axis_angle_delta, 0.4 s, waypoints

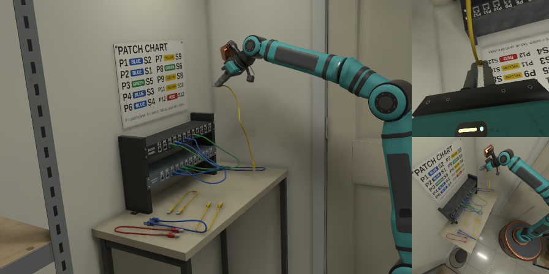R 848 -38 415, 77 8 -63, -10 99 0, 13. Camera -175 1374 599, 60 -76 -23, -79 -61 -6

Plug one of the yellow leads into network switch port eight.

position: 0.0 0.0 0.0; gripper: 0.0
